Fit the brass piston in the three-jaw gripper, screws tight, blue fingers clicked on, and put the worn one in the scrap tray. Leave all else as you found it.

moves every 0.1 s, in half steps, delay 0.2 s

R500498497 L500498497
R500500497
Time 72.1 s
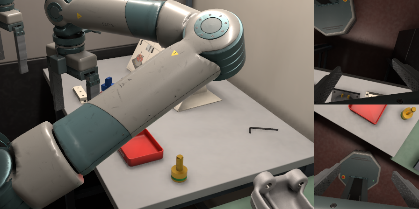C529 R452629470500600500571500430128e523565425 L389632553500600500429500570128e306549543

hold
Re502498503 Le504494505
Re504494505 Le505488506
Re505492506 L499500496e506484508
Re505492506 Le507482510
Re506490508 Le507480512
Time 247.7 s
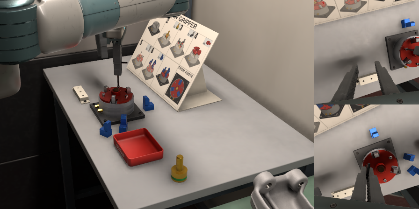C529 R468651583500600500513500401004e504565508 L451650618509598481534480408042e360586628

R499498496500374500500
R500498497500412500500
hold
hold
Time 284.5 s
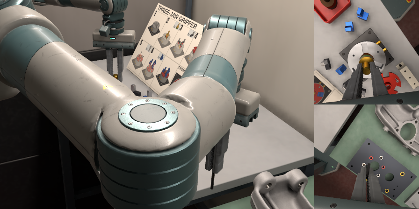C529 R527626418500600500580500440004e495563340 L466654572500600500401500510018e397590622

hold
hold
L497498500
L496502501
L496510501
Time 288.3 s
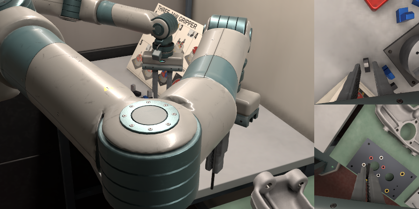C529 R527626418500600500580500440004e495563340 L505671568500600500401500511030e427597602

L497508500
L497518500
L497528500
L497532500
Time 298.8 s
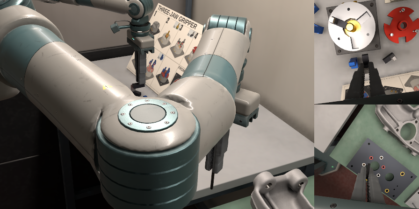C529 R527626418500600500580500440004e495563340 L484658585501600500459500591011e405583620

L464512467
L479544481
L489554491
L495542496
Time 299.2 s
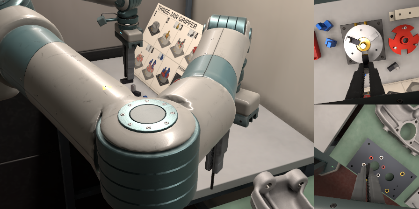C529 R527626418500600500580500440004e495563340 L476654577500600500459500591011e403584621

L496524498
hold
hold
hold
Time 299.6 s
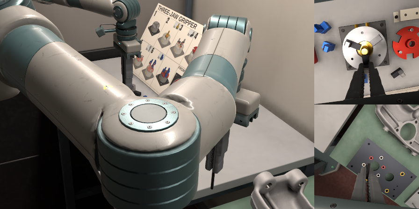C529 R527626419500600500580500440004e495563340 L476662576500600500459500591011e403588620

hold
L497500502
L497502502
L498506501
L497508500
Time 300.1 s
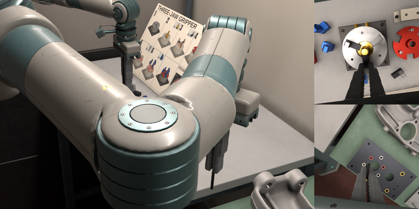C529 R527626418500600500580500440004e495563340 L476662576500600500459500591011e402588620

L497508500
L497506500502502499500
hold
hold
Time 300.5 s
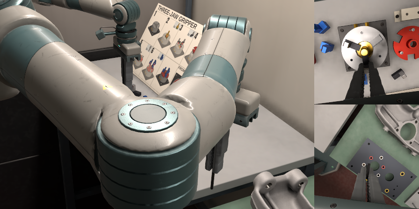C529 R527626418500600500580500440004e495563340 L476664576500600500459500591011e402589620

L498498501500500500500
hold
hold
L497500500
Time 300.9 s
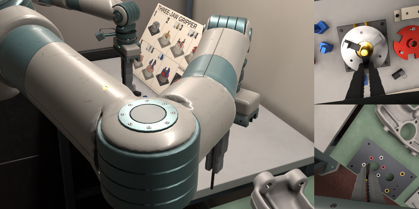C529 R527626418500600500580500440004e495563340 L476664576500600500459500591011e403589620

L497504500
L496508501
L496510501
L497510500
L497508500
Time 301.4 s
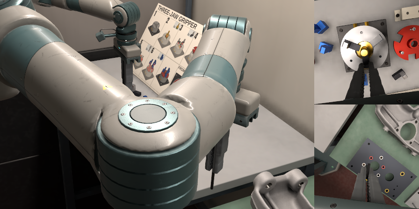C529 R527626418500600500580500440004e495563340 L476665576500600500459500591011e402590619

hold
hold
hold
hold
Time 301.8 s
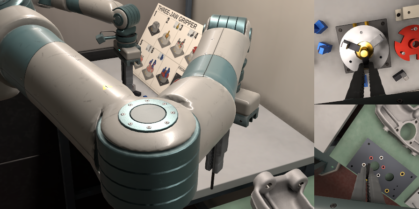C529 R527626418500600500580500440004e495563340 L476667576500600500459500591011e402590619

L496500501500500500519
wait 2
L498498501
L498488501
L498472501
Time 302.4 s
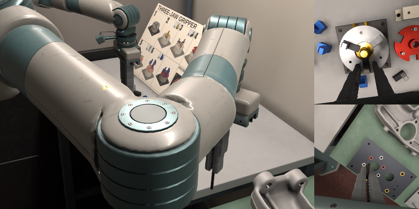C529 R527626418500600500580500440004e495563340 L475667576500600500459500591030e402591619

L498450504500504500500
L500430510500510500500e501458512
L502438530500528500500e498452514
L504470556500554500500
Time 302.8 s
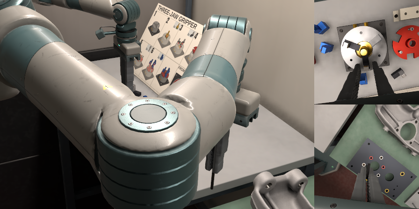C529 R527626418500600500580500440004e495563340 L476659577500600500462500592030e402587620

L506510580500576500500e482474513
L508536596500590500500e481482511
L510552602500596500500
L510560602500598500500
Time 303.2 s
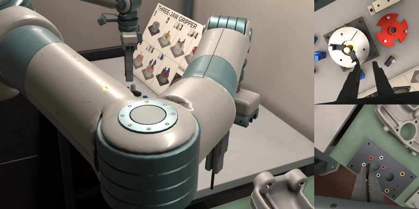C529 R527626418500600500580500440004e495563340 L477658589500600500501500600030e399581623

L509558590500588497500
L504550566502564499500
L502536540502538499500
L500520517502518499500
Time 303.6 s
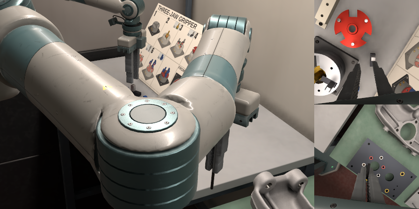C529 R527626418500600500580500440004e495563340 L479669605500600499552501586030e398583623

hold
hold
hold
L498508501
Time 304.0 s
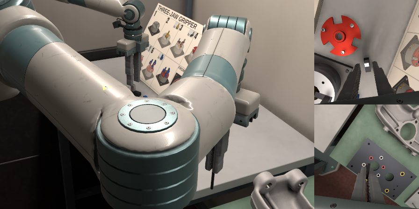C529 R527626418500600500580500440004e495563340 L479671607500600500558500581030e398584623

L498518501
L498528501
L496532501
L496530501
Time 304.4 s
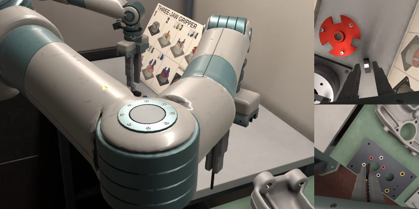C529 R527626418500600500580500440004e495563340 L480673607500600500558500581030e398585623

L496522501
L498510501
hold
hold
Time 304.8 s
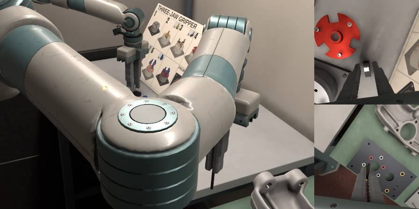C529 R527626418500600500580500440004e495563340 L479679608500600500558500581030e398588622

L497500500500500500470
hold
hold
hold
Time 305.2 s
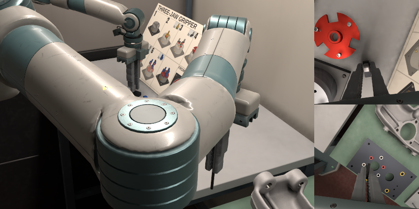C529 R527626418500600500580500440004e495563340 L479679608500600500558500581011e398588622

L497498500
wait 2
L496486498
L493470493
L482446479e487468512
L470430462
L456420446
